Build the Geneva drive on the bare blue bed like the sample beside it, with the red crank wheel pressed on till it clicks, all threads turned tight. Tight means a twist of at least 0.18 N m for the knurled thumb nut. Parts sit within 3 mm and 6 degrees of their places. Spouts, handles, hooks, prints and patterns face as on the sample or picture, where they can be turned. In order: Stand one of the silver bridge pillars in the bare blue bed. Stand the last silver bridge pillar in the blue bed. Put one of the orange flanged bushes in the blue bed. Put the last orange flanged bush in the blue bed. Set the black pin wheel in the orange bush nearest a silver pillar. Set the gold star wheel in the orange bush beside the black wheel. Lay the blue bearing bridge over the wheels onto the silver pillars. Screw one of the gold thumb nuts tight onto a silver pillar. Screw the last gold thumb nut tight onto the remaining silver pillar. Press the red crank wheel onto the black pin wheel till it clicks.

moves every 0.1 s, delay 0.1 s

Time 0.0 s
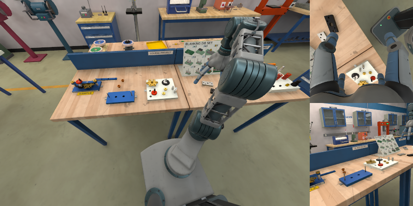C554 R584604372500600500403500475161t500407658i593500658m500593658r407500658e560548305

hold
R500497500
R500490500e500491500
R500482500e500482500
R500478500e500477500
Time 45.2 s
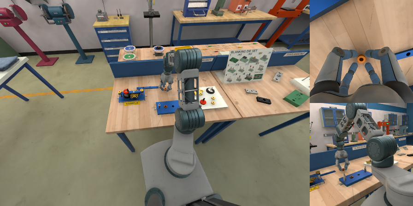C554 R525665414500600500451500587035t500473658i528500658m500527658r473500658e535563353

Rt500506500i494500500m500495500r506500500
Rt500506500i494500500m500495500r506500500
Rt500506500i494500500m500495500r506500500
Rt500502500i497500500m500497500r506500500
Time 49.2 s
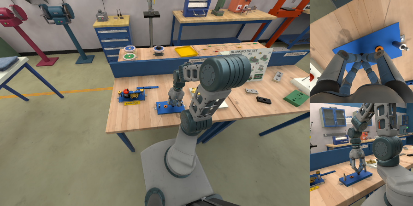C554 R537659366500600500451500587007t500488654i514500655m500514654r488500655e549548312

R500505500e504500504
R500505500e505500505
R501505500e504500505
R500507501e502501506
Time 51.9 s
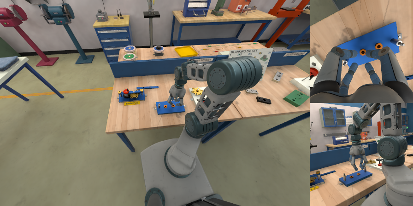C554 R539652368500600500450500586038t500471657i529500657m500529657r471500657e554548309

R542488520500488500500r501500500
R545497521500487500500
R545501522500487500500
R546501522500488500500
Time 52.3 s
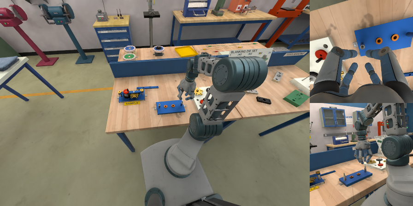C554 R557647376499600500435500576038t500471657i529500657m500529657r472500657e559549311

R546500522500488499500
R545501522501488499500
R545501522501488500500
R545501522501487500500
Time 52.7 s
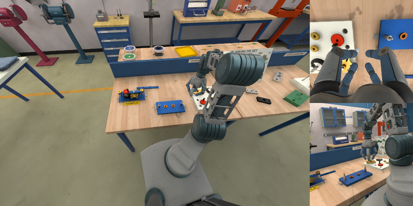C554 R576648385499600500422500563038t500471657i529500657m500529657r472500657e565551320

R545501522501487499500
R545501522500488499500
R545500522500488499500
R545500522501488499500
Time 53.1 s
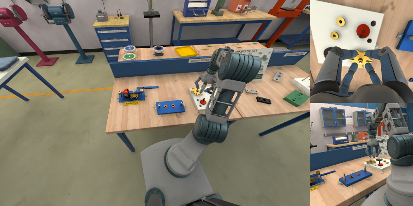C554 R596648395499600499412500547038t500471657i529500657m500529657r472500657e574557330

R544500521501488500500
R542501520501488500500
R534501517501490499500
R525501513501493499500
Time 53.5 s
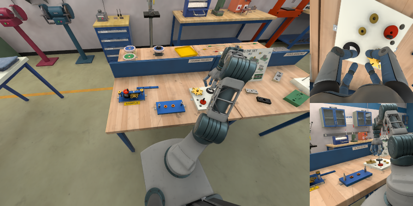C554 R615648403499600500405499531038t500471657i529500657m500529657r472500657e583566339

R516500509
R511500506501499499500
R506499503
R503499502500500500500
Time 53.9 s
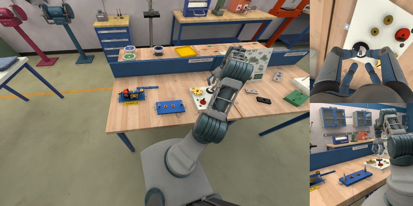C554 R621648407500600500403499526038t500471657i529500657m500529657r472500657e587572344

R502500501
hold
hold
hold
hold
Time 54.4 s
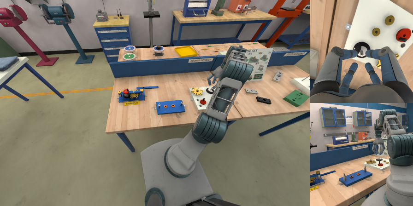C554 R622648407499600500403499526038t500471657i529500657m500529657r472500657e588573345

hold
hold
R499505499500496500500
R499512498500493499500
R500518498500492499500
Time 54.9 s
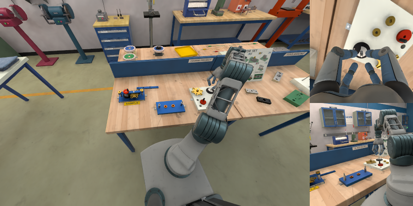C554 R622650407499600500403499522038t500471657i529500657m500529657r472500657e588573344

R500520499500493500500
R500517500500496500500
R500511500
R500506500
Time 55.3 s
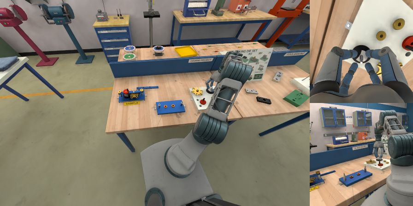C554 R622657407500600500401500514038t500471657i529500657m500529657r472500657e588574345

R500503500
hold
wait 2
Rt500504500i495500500m500496500r505500500
hold
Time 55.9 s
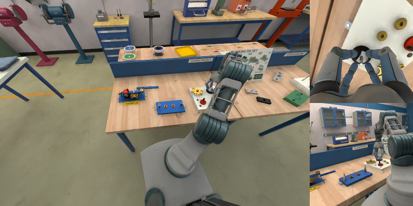C554 R622658407500600500401500515038t500471657i529500657m500529657r472500657e589575345

Ri495500500m500496500r505500500
Rt500504500i495500500m500496500r505500500
Rt500504500i495500500m500496500r505500500
Rt500504500i495500500m500496500r505500500
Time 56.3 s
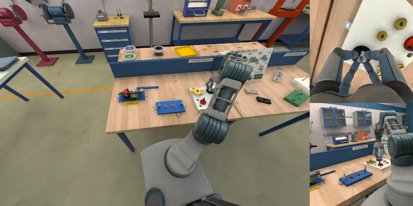C554 R622658407500600500401500515030t500476657i524500657m500524657r477500657e589575345

Rt500504500i495500500m500496500r505500500
Rt500504500i495500500m500496500r505500500
Rt500504500i495500500m500496500r505500500
Rt500504500i495500500m500496500r505500500
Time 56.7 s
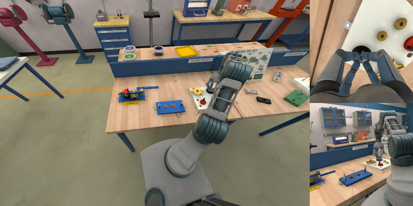C554 R622658407500600500401500515020t500481657i518500658m500520657r483500658e589575345

Rt500504500i495500500m500496500r505500500
Rt500504500i495500500m500496500r505500500
Rt500504500i500500499m500496500r500500499
Rt500499500i500500499m500496500r500500499
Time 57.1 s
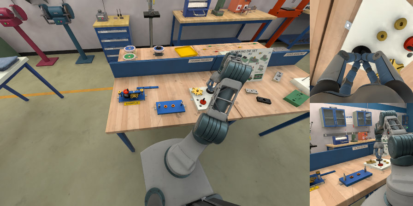C554 R622658407500600500401500515011t500486657i514500658m500515657r487500658e589575345

Rt500499500m500498500
Rt500509495i483500492m500488493r516500492
Rt500519490i471500483m500476484r529500483
Rt500524485i463500474m500467475r537500474
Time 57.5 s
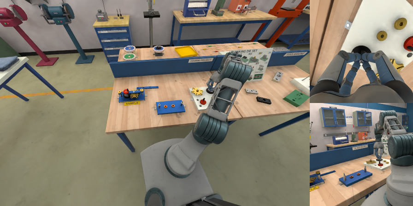C554 R622658407500600500401500515008t500486657i514500658m500513657r487500657e589575345

R500497500
R500491500
R499479499
R496466499
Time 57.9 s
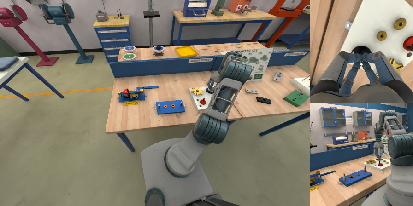C554 R622657407500600500401500515005t500488656i512500657m500511656r489500657e588574345

R486462495e492485488
R471469488
R459481481
R452491480
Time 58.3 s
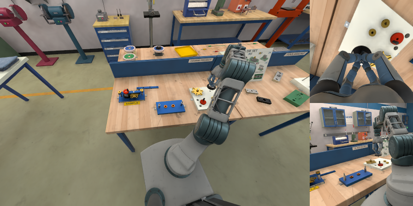C554 R616644404500600500401500515005t500488656i512500657m500511656r489500657e584567339

R450498480
R451500479
R451500478
R450500479
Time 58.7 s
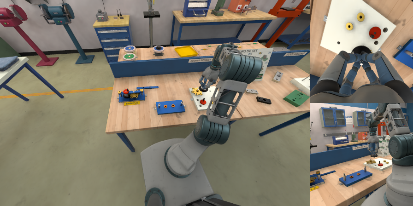C554 R595642395501600501401501515005t500488656i512500657m500511656r489500657e574557329

R450500480
R450500480
R450500479
R450500479
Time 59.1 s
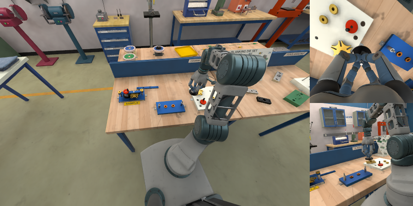C554 R574642386501600501401501515005t500488656i512500657m500511656r489500657e566551319

R451500479e490495483
R451500479
R451500479
R450500480
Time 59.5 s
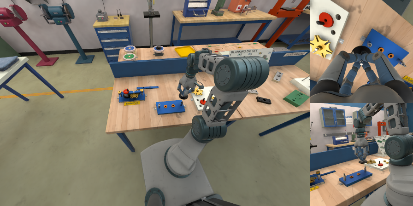C554 R552642377501600501401501515005t500488656i512500657m500511656r489500657e560549311

R450501480
R451502479
R458507482
R469515487
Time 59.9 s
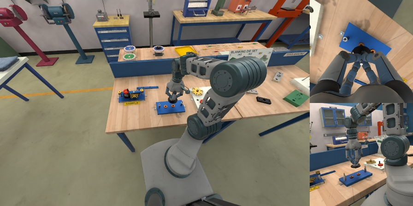C554 R531643368501600501401501515005t500488656i512500657m500511656r489500657e556548307

R482518492
R492515497
R497510499
R499505500
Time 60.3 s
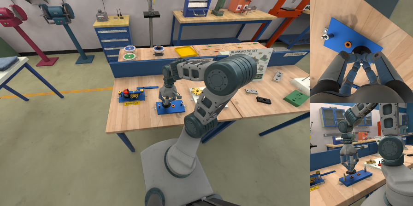C554 R522650364501600500401501515005t500488656i512500657m500511656r489500657e552548310

R500502500i465499474r535499474
Ri465499474r535499474
Ri465499474r535499474
Ri465499474r535499474
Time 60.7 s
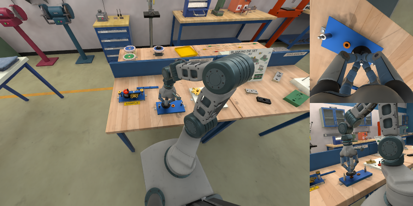C554 R521652364500600500401500515005t500488656i512500657m500511656r489500657e552548311

Ri465499474r535499474
Ri465499474r535499474
Ri465499474r535499474
Ri465499474r535499474
Ri465498474r535498474
Ri465498475r535498474
Ri465498475r535498474
R500501500500499500500i465498475r535498474
R500503500500498500500i465498474r535498474
R500505501i465498474r535498474
R500505501i465498474r535498474
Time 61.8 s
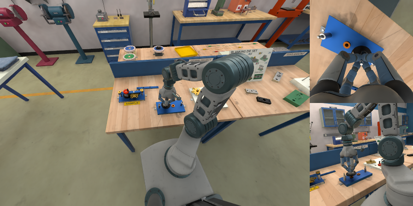C554 R521653365500600500401500513005t500488656i512500657m500511656r489500657e551548312

R500504500i465498474r535498474
R500504500i465498474r535498474
R500504500i465498474m500468475r535498474
R500505500i465498474r535498474
